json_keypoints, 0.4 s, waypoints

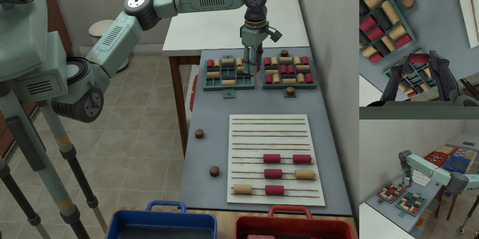R 799 76 96, 0 0 -100, -79 -61 0, 44. Base. Camera 372 -874 795, 12 74 -66, 96 -25 -11
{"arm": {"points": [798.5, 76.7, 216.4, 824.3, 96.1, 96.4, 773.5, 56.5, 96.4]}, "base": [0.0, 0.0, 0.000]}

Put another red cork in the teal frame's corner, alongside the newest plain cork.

{"arm": {"points": [819.2, 176.3, 214.0, 834.5, 202.9, 94.2, 805.1, 151.0, 93.8]}, "base": [-0.1, -0.1, 0.000]}
